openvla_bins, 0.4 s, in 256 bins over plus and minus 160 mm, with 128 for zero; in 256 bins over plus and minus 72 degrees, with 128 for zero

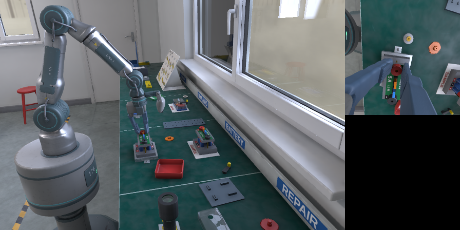R -129 73 1215, 14 91 39, 99 -15 -1, 24. Base. Camera 629, -5 -92 -39

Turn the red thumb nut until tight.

129 129 126 129 145 135 34 128 128 128
